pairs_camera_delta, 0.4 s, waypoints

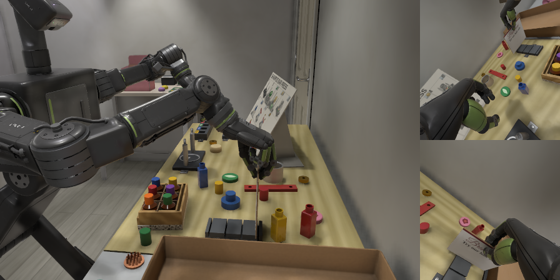R 111 74 744, 13 95 30, 98 -8 -18, 0, tips 15 40 124, 23 52 126, 6 53 125, -10 41 57, -22 41 52. L -43 -79 1087, 3 94 34, -87 -14 47, 32, tips 15 -23 125, 24 -70 126, 6 -70 125, -10 -41 66, -21 -39 60. Base. Camera 1306, -3 -94 -33

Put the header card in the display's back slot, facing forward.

R: position x=-70 y=-43 z=+23 rotation rx=-0.1 ry=-2.1 rz=-1.2 thumb thumb_x=+2 thumb_y=+16 thumb_z=-6 index index_x=-2 index_y=-10 index_z=-4 middle middle_x=+0 middle_y=-7 middle_z=-4 ring ring_x=-1 ring_y=+1 ring_z=-1 little little_x=+0 little_y=+0 little_z=-1 | L: position x=-1 y=+0 z=+0 grip=+1 thumb thumb_x=+0 thumb_y=+0 thumb_z=+0 index index_x=+0 index_y=-1 index_z=+0 middle middle_x=+0 middle_y=-1 middle_z=+0 ring ring_x=+0 ring_y=+0 ring_z=+0 little little_x=+0 little_y=+0 little_z=+0 | base forward=+0 left=+0 turn_left=+0.0
